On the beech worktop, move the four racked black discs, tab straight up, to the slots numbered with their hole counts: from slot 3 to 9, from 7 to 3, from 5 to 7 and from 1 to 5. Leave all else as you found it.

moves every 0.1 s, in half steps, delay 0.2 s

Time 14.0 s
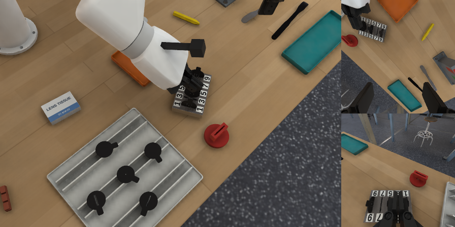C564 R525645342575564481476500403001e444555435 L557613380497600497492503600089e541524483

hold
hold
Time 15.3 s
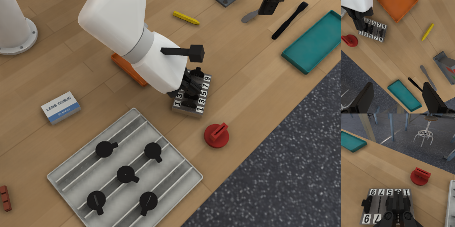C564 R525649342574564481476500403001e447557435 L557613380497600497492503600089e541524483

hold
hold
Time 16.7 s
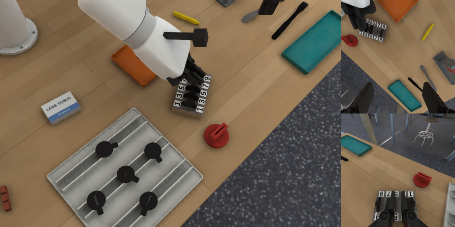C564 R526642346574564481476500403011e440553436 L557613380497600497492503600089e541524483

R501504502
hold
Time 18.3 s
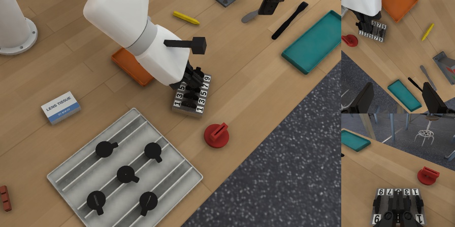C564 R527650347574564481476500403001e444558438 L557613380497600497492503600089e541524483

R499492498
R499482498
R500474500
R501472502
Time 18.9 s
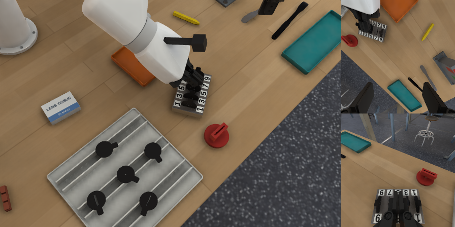C564 R527647347574564481476500403001e442556438 L557613380497600497492503600089e541524483

R507496528
R507506524
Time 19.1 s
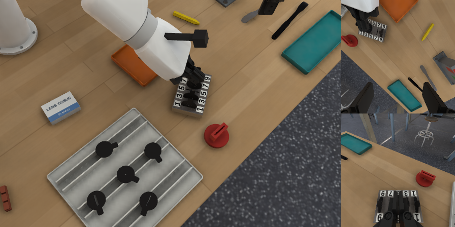C564 R527644348574564481476500403001e440555438 L557613380497600497492503600089e541524483

R504514516
R502514508
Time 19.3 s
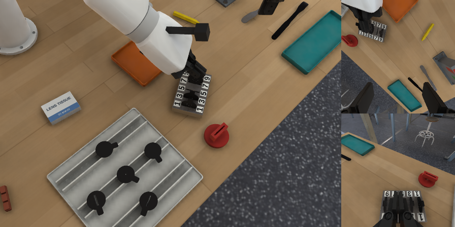C564 R527643351574564481476500403001e438554439 L557613380497600497492503600089e541524483

R501510502
R502504499
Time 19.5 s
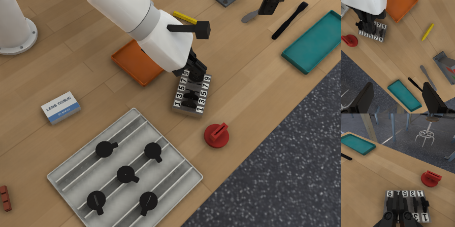C564 R528644353574564481476500403001e438555440 L557613380497600497492503600089e541524483

R500502500
hold
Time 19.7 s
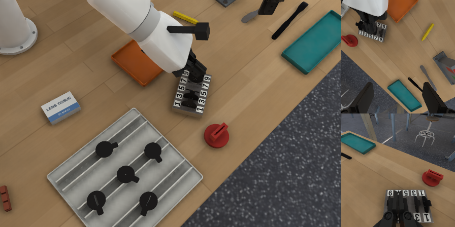C564 R528646353574564481476500403001e438556440 L557613380497600497492503600089e541524483

hold
hold
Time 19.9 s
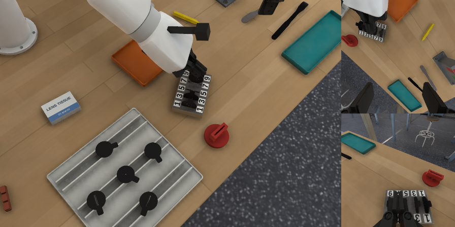C564 R528646353574564481476500403001e438556440 L557613380497600497492503600089e541524483

hold
R502502499
R502506499
R500510500
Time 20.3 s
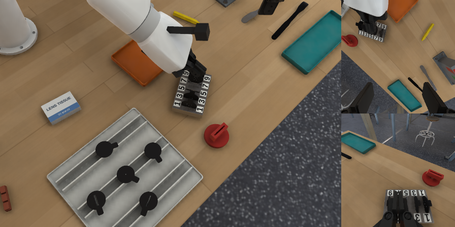C564 R528646353574564481476500403001e438556440 L557613380497600497492503600089e541524483

R498512501
R500512500
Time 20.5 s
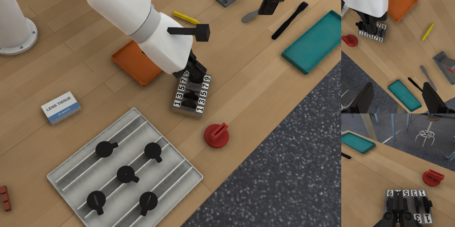C564 R528647353574564481476500403001e439556440 L557613380497600497492503600089e541524483

R500512500
R500510500500500500510
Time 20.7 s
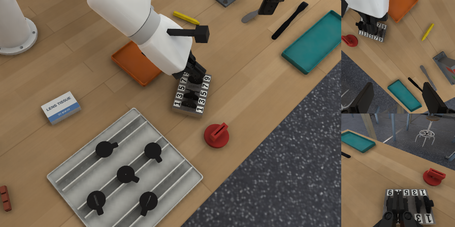C564 R528648353574564481476500403001e439557440 L557613380497600497492503600089e541524483

R500508500500500500505
hold
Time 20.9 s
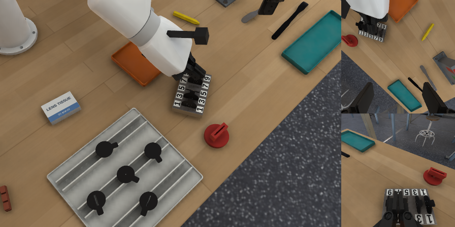C564 R528649353574564481476500403001e440558440 L557613380497600497492503600089e541524483

R500500500
hold
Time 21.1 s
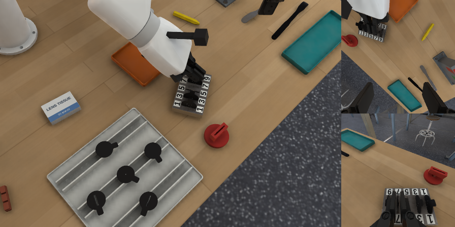C564 R528650353574564481476500403011e441559441 L557613380497600497492503600089e541524483

hold
hold
hold
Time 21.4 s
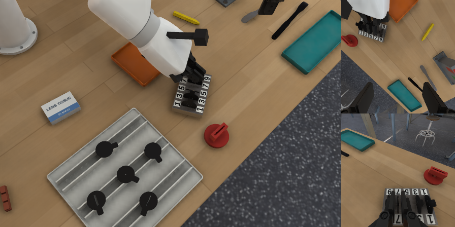C564 R528650353574564481476500403011e441559441 L557613380497600497492503600089e541524483

hold
R500488500
R500476500e488478491
R501464497
R498462492
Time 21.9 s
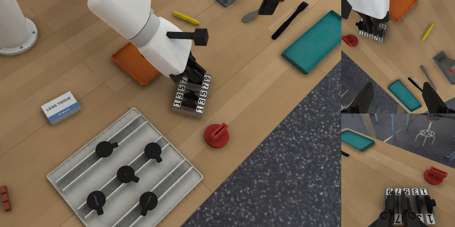C564 R528649353574564481476500403011e440558441 L557613380497600497492503600089e541524483

R491466468
R485476442
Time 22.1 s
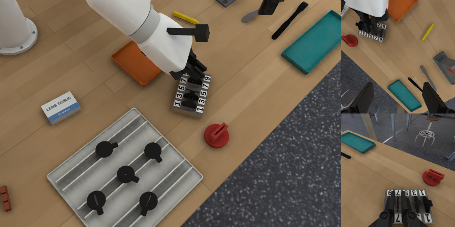C564 R528646353574564481476500403011e438555439 L557613380497600497492503600089e541524483

R480490424
R481502426
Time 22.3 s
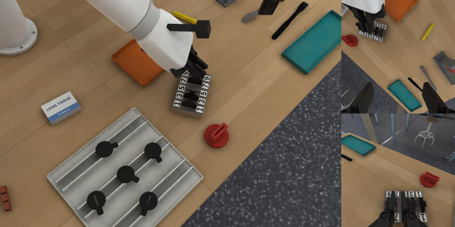C564 R527642350574564481476500403011e438553438 L557613380497600497492503600089e541524483

R486510448
R494510478
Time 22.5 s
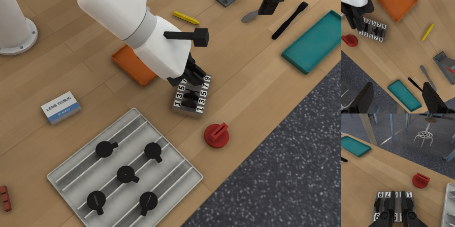C564 R526641343574564481476500403011e441552435 L557613380497600497492503600089e541524483

R501506497
hold
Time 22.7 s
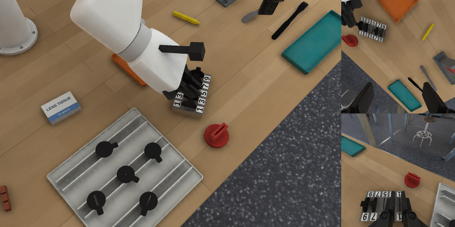C564 R524642336574564481475500403011e446552432 L557613380497600497492503600089e541524483

hold
hold
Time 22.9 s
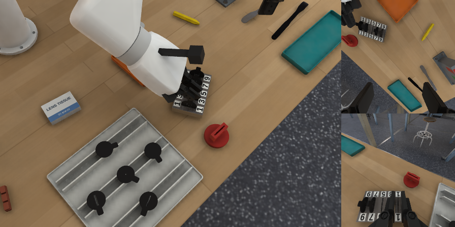C564 R524642336574564481476500403011e446553431 L557613380497600497492503600089e541524483

R501518502
R501534502
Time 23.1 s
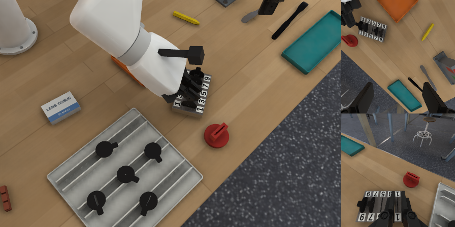C564 R524642336574564481476500403011e446553431 L557613380497600497492503600089e541524483

R498538501
R500526500500500500489
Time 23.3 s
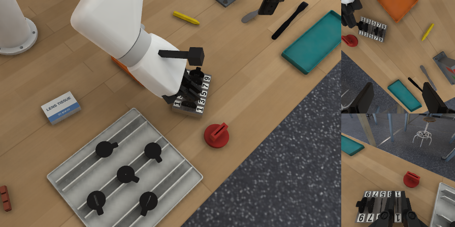C564 R524645336574564481476500403011e447553431 L557613380497600497492503600089e541524483

R500516500
hold
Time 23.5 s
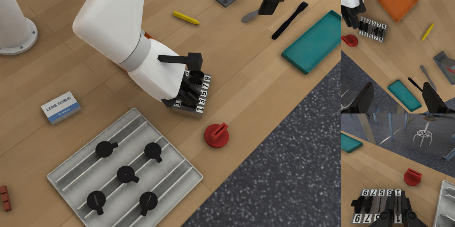C564 R524648336574564481476500403011e449555431 L557613380497600497492503600089e541524483

R500502500
hold
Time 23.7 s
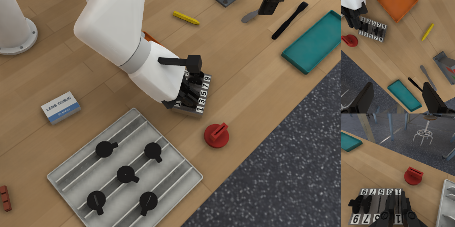C564 R524649336574564481476500403008e451556431 L557613380497600497492503600089e541524483

hold
R500502500
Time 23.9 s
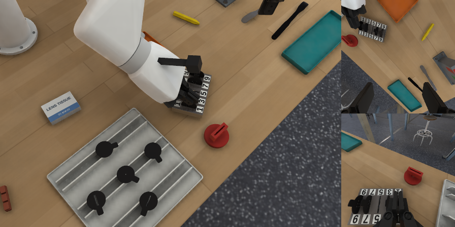C564 R524649336574564481476500403002e451557431 L557613380497600497492503600089e541524483

hold
hold
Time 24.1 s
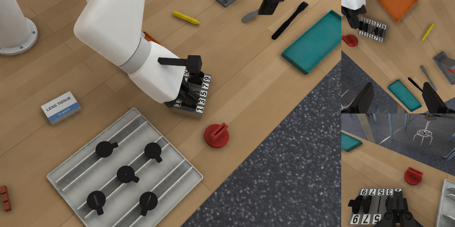C564 R524649336574564481476500403001e451557431 L557613380497600497492503600089e541524483

R500492500
R500480500
R499462498
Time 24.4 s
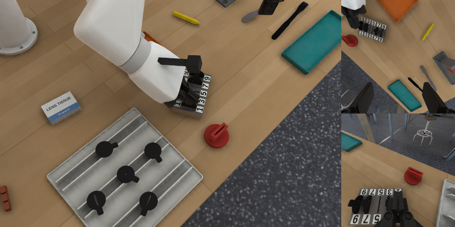C564 R524649336574564481476500403001e451557431 L557613380497600497492503600089e541524483

R500450500
R502442503
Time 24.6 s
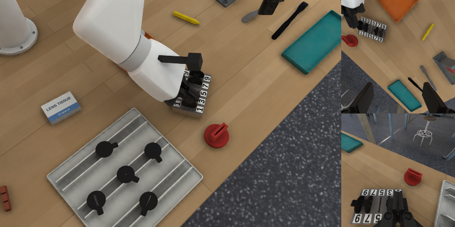C564 R524647336574564481476500403001e450556431 L557613380497600497492503600089e541524483

R504446511
R507460524
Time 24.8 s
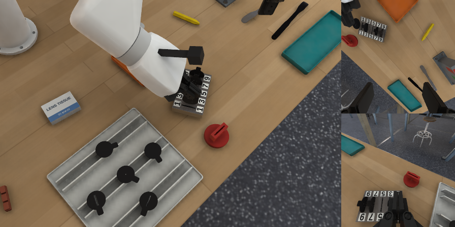C564 R524643336574564481476500403001e447553431 L557613380497600497492503600089e541524483

R509478536
R510496542
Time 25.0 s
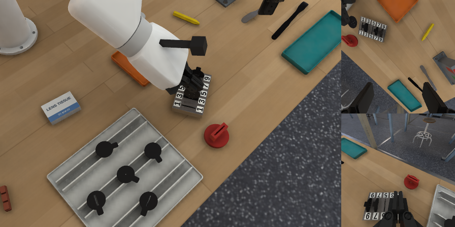C564 R524637337574564481476500403001e442550432 L557613380497600497492503600089e541524483

R510510538
R508528530
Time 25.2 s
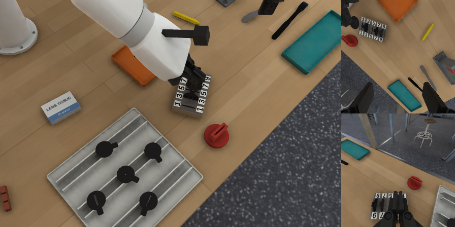C564 R525634342574564481476500403001e439549433 L557613380497600497492503600089e541524483

R505538518
R502542508
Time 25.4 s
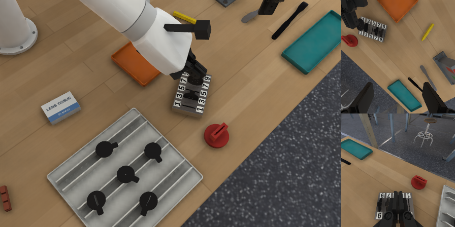C564 R526636345574564481476500403001e437550435 L557613380497600497492503600089e541524483

R500538504
R500528500
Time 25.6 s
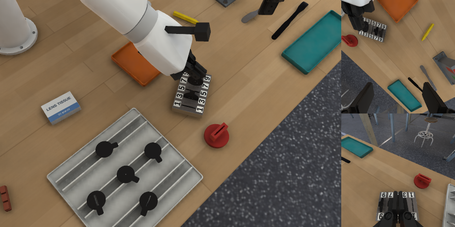C564 R527640347574564481476500403001e438552437 L557613380497600497492503600089e541524483

R500518500
R500510500
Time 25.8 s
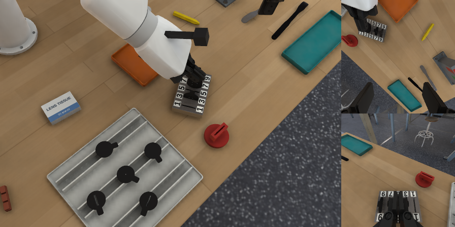C564 R527644347574564481476500403001e440554437 L557613380497600497492503600089e541524483

hold
hold
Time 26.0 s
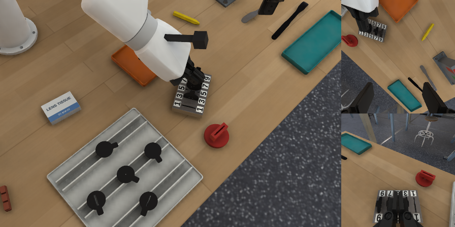C564 R527645347574564481476500403001e441555438 L557613380497600497492503600089e541524483

R499500498
hold
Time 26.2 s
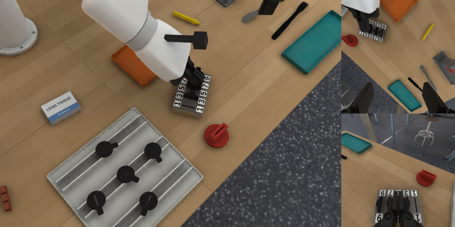C564 R527646347574564481476500403001e442556438 L557613380497600497492503600089e541524483

hold
R500502500
hold
R500506500
